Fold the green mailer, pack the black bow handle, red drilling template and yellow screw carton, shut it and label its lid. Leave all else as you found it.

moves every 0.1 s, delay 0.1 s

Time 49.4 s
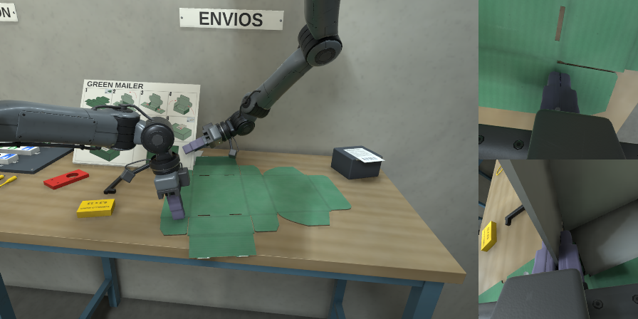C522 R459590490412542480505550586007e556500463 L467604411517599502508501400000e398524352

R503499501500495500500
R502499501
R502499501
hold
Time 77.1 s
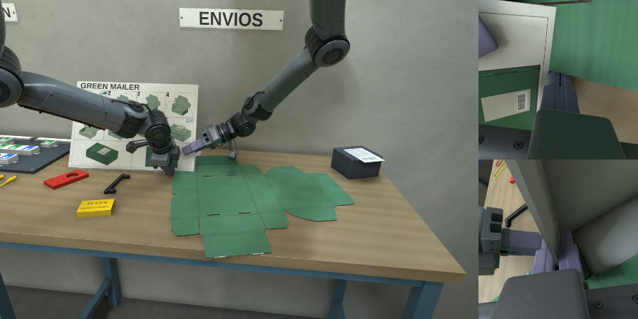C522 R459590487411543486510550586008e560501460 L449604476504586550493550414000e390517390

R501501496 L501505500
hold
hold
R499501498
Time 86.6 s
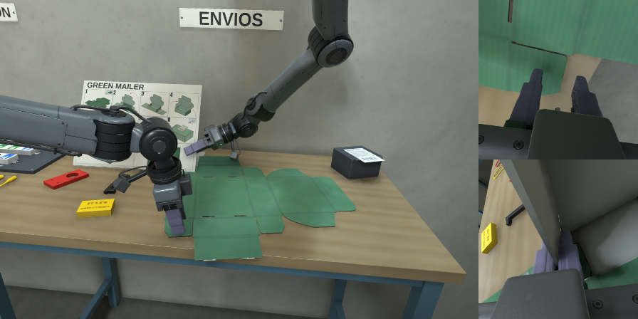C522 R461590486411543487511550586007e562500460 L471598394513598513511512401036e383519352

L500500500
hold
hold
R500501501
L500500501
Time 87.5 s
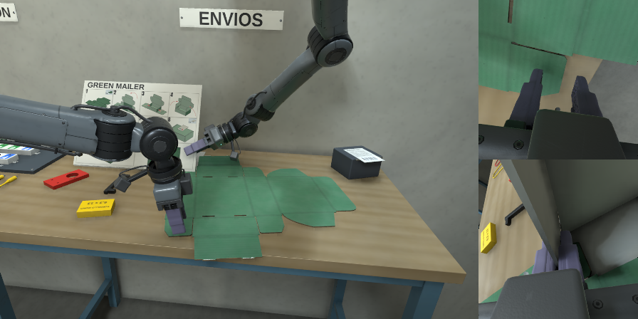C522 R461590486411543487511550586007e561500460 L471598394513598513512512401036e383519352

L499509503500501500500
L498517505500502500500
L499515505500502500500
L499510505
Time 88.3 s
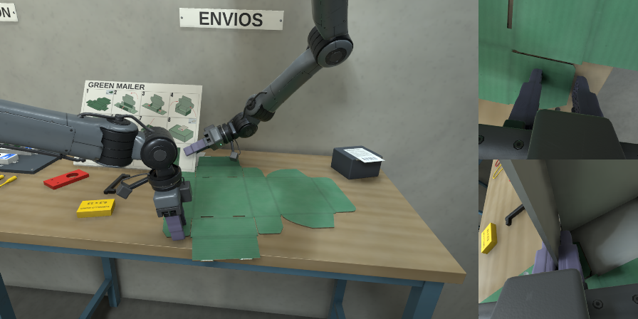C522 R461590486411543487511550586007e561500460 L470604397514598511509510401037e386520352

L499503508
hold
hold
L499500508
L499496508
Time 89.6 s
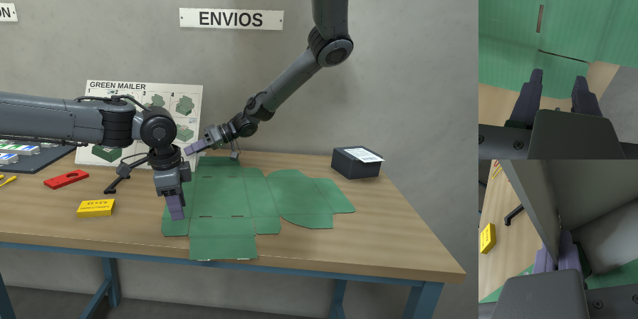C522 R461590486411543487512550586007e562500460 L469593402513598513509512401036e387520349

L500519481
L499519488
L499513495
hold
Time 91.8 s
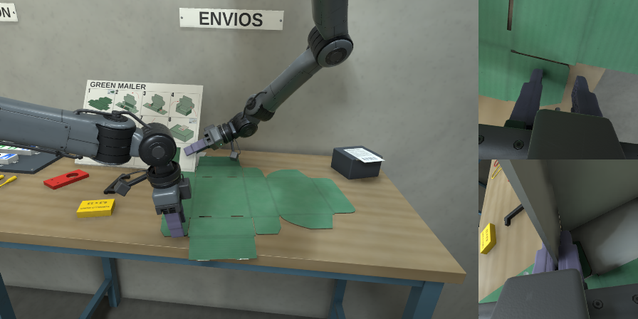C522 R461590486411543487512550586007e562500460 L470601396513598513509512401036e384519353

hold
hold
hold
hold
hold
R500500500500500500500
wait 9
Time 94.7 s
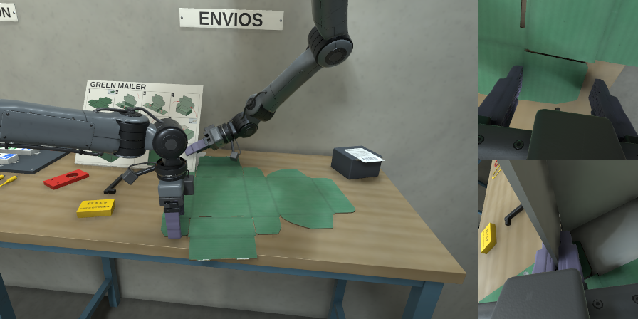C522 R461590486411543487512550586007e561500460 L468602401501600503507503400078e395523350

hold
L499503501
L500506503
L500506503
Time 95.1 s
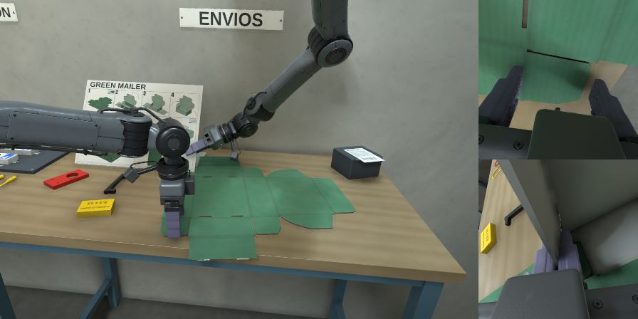C522 R461590486411543487512550586007e561500460 L467603401500600502507502400078e396524350

L500504503
L500503504
L500503506
hold
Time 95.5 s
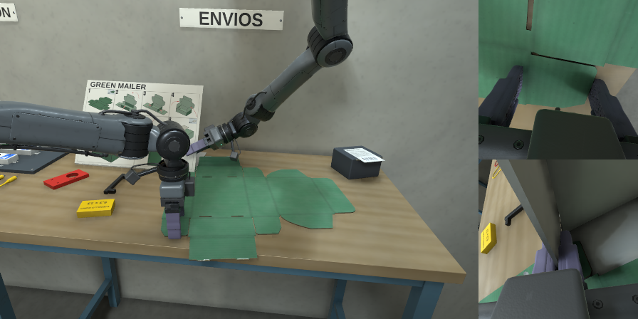C522 R461590486411543487512550586007e561500460 L467604403500600503507503400078e397524352

hold
hold
hold
L500501503497500500500
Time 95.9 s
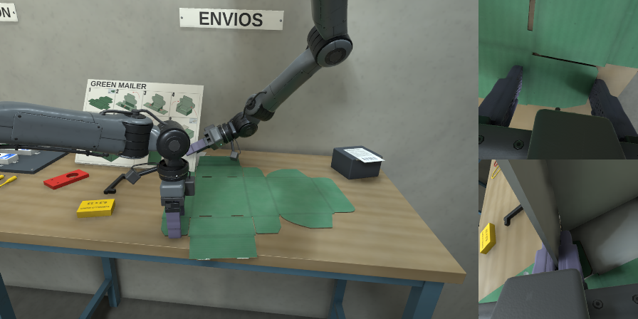C522 R461590487411543487512550586007e561500460 L467604403501600503507502400079e397524352

L500499503493500500500
L501498503490500500500
L500498502489500500500
R500500497500500501500 L500498502488499500500
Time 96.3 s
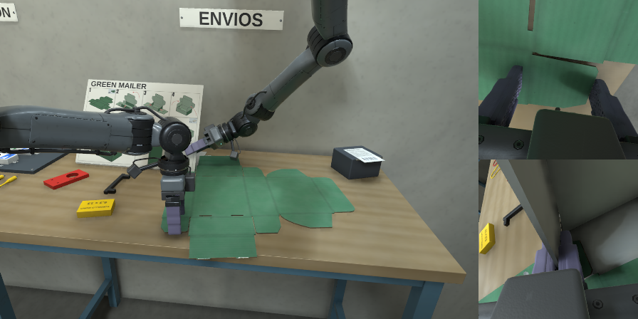C522 R461590487411544487512550586007e561500460 L467603404501600492506492401079e406525346

L500498502487499500500
L500498501486500500500
L500498500487501500500
L500500498492500500500
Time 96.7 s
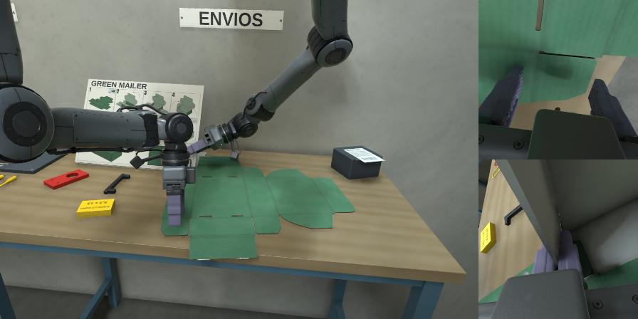C522 R461590486411543486511550586007e561500460 L467601405503596474507473404078e425525344

hold
hold
hold
hold
hold
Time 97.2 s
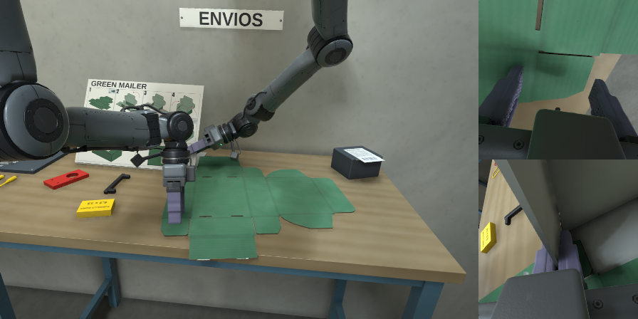C522 R461590486411543486511550586007e561500460 L467600405503595470507470405078e429525345

hold
hold
hold
hold
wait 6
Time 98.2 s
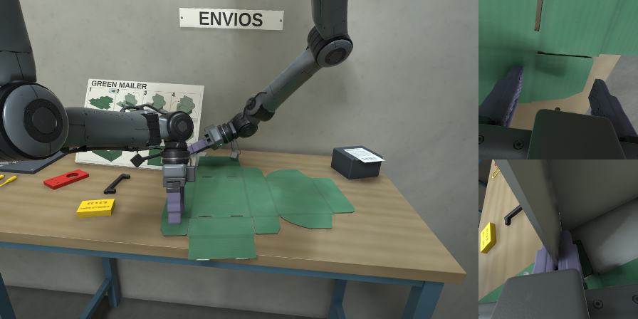C522 R461590486411543486511550586007e561500460 L467600405503595470507470405078e429525345

hold
hold
hold
hold
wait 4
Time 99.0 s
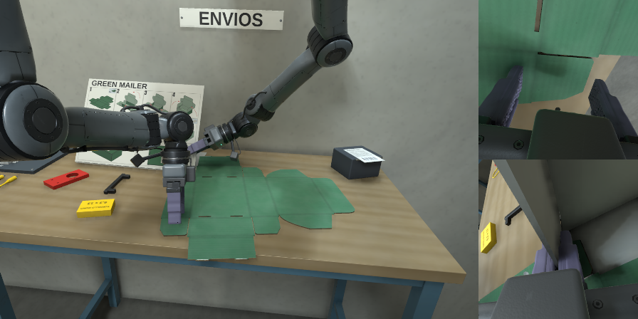C522 R461590486411543486511550586007e561500460 L467600405503595470507470405078e429525345

hold
hold
hold
hold
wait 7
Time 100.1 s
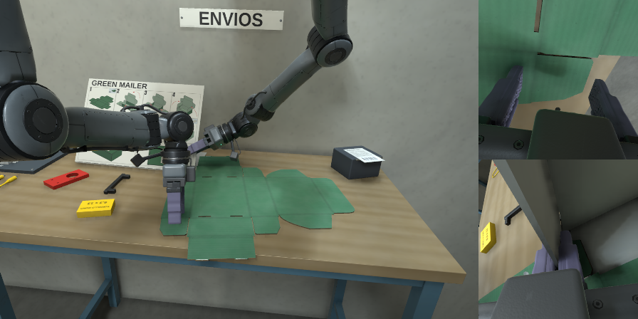C522 R461590486411543486511550586007e561500460 L467600405503595470507470405078e429525345

hold
hold
hold
hold
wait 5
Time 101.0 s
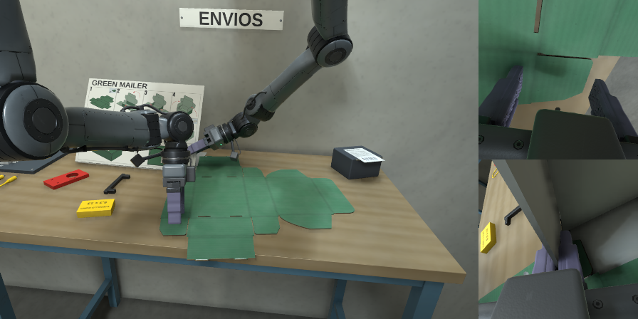C522 R461590486411543486511550586007e561500460 L467600405503595470507470405078e429525345

hold
hold
hold
hold
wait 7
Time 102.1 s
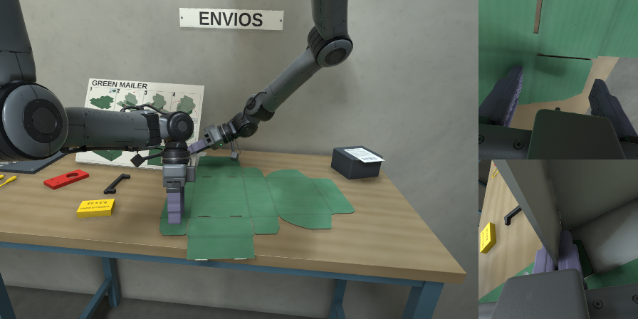C522 R461590486411543486511550586007e561500460 L467600405503595470507470405078e429525345

hold
hold
hold
hold
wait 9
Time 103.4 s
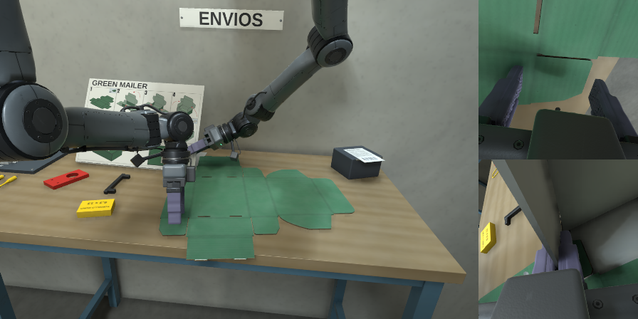C522 R461590486411543487511550586007e561500460 L467600405503595470507470405078e429525345

hold
hold
hold
hold
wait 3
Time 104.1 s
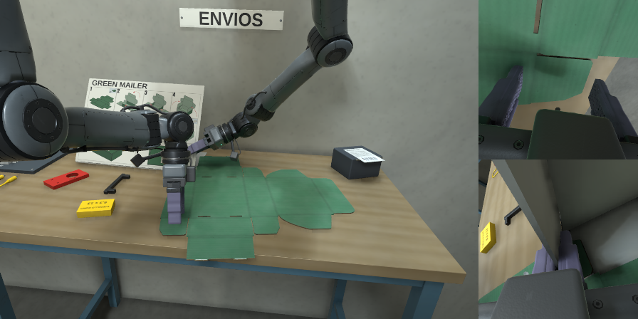C522 R461590486411543486511550586007e561500460 L467600405503595470507470405078e429525345

hold
hold
hold
hold
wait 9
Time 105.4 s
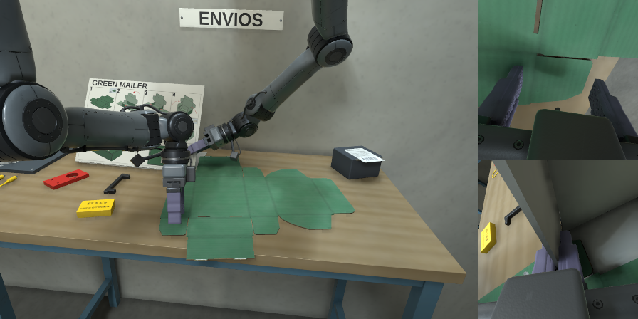C522 R461590486411543487511550586007e561500460 L467600405503595470507470405078e429525345

hold
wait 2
L501495501505501496516
L501488502512503493500
R499500500 L500483503515503492500
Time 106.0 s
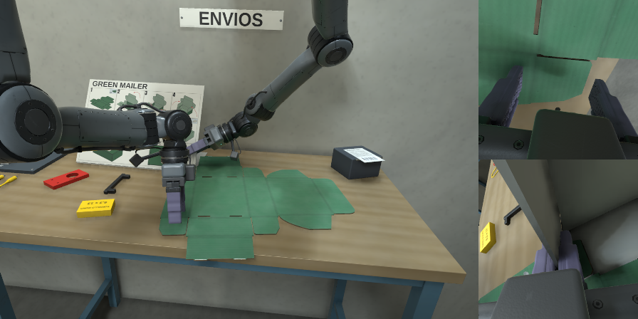C522 R461590487411544487512550586007e561500460 L467599405506597477505476403078e428525343

R499500500501500502500 L501482503515502492500
R499500496501501502500 L500485498515502492500
R499500491 L498489493516503491500
R499500489 L497493489516503491500
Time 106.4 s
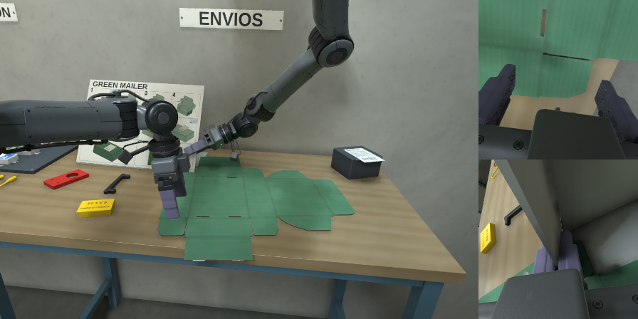C522 R461590485411543487512550586007e562501459 L468592405516599500499500400094e412523335

R499500490 L497497487515503491500
R500500490501501502500 L496500485515503491500e435477519
R500500489 L495501485516502491500
R499500489500501501500 L494501486516502492500
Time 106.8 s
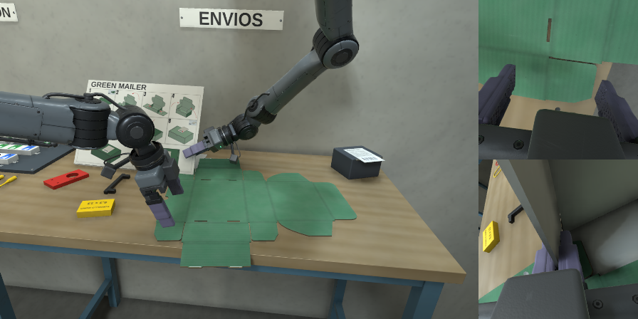C522 R461590481410543489513550586007e564501457 L466590399529593523496525403094e380515339

R500500489 L494501486516502492500
R500500489 L494500486516502492500
R499500490501501501500 L495500486516503492500
R499500490 L496499486516503492500
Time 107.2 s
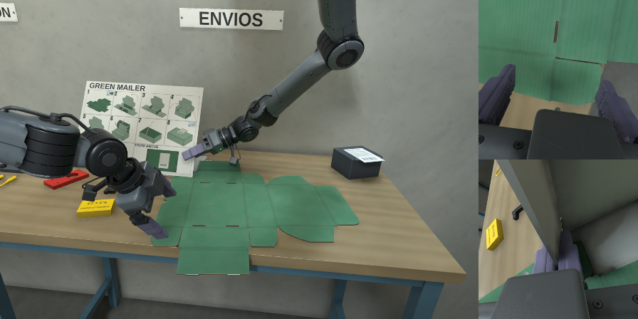C522 R461590476410543489514550585007e567502455 L464590393540581543497548412094e370507335

R499500491 L496499486516502492500
R500500494500500501500 L496499485516502492500
L495498486515502492500
L497498492509501495500
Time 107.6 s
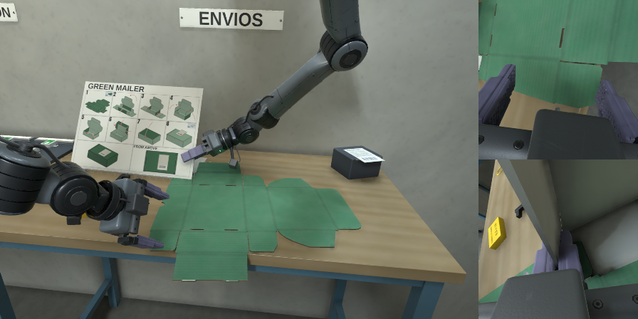C522 R461590473410543490514550585007e568502454 L462590386550563560501568427094e368503329

L500499498503501498500
L501500500
hold
hold
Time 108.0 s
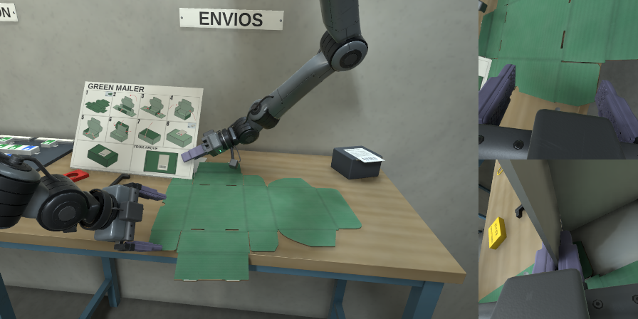C522 R461590473410542490514550585007e568502454 L462590385552558562502572431094e368502328

hold
R499500499
hold
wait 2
L503510501
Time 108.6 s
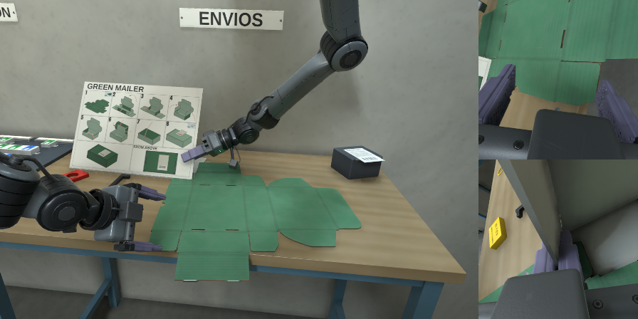C522 R461590473410542490514550585007e568502453 L462590385552558562502572431094e368502328

L505519503
L504518507
L501512509
L500506510
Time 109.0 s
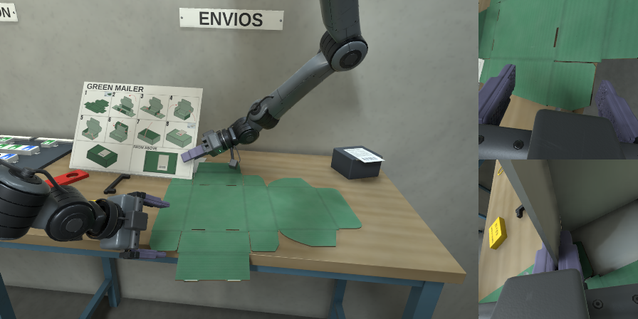C522 R461590473410542490514550585007e568502454 L463596386552558562502572431094e371506329

L500502509
L500500506
hold
hold
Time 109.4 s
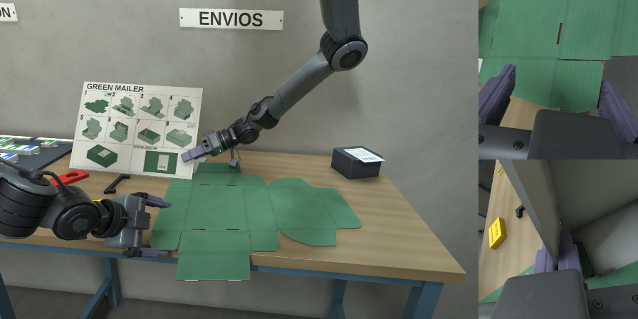C522 R461590473410542490514550585007e568502454 L463597390552558562502572431094e372507331

hold
L500500500500500500460
L500500501500500500460
L500500501500500500460
hold
L500500501
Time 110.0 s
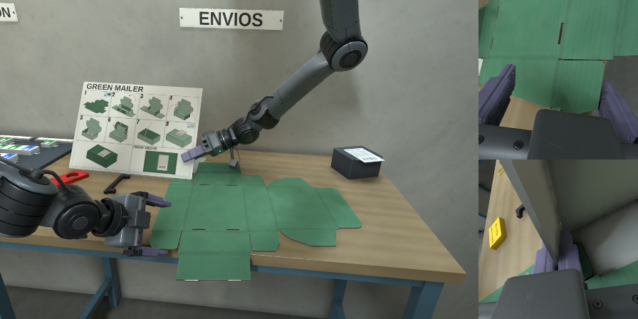C522 R461590473410542490514550585007e568502454 L463597390552558562502572431094e372507331

L500500501500500500460
L500499503501500500460
L500499506500499500460
L500501507495498502470
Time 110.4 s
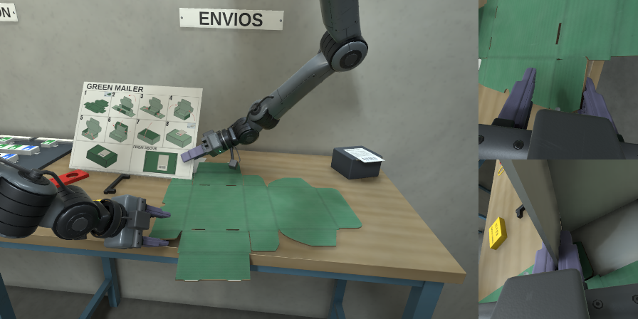C522 R461590473410542490514550585007e568502453 L463597390552559562502572430042e372507331

L500503509490496505500e499502508
L500504512487495507500e501504509
L500505514486494508500
L500505513488495507500
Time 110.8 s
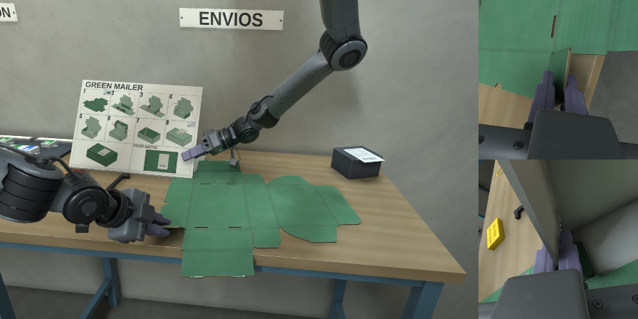C522 R461589475410542491514549586007e568502454 L463598391547570555502561421013e371507333

L499505512491496506500
L498505512493496506500
L499506512493496507500
L499507512493496507500
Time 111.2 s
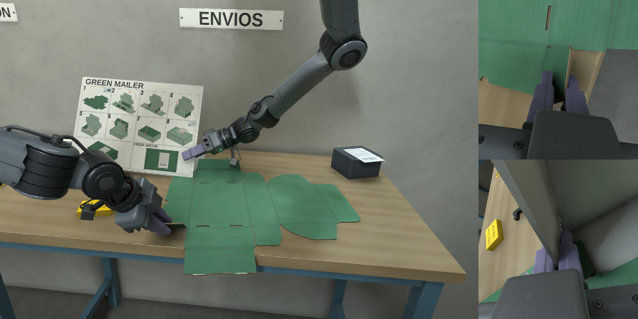C522 R461589475409542491514548587007e568502454 L463598392538581544501547412015e372509334

L499508512493496507500
L499509512493496507505
R498502489 L498510513493496507500
L497511512493496507500
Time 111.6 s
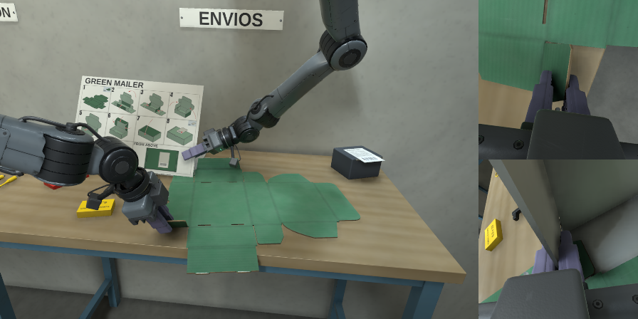C522 R461589476410542492514547587008e568502454 L464598393530589535501537407016e375511336

L497512513492496507500
L497514512492497508500
L497515512492496508500
L497517512489496510500
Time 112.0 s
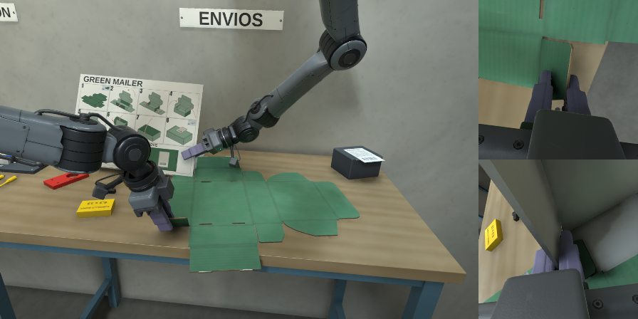C522 R461589476410542491513547587008e568502454 L464597394523594525500526403017e379514338

L497518513487496513500
L497520513487496515490
R501500501501500501500 L501501500500500500490
R500499500
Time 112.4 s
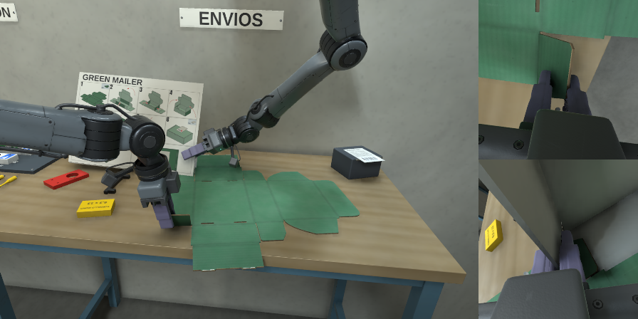C522 R461589476409541492514547587009e568502454 L464597395514598514500514401018e384517339

L501506498499500501497
hold
hold
L501507499
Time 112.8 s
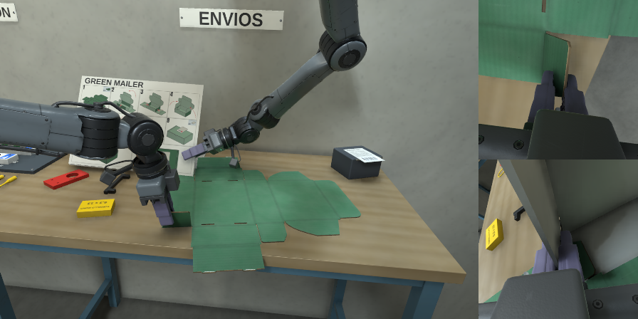C522 R461589476409540491512547588007e568502454 L464595395515598515501515401013e383517339

hold
hold
hold
hold
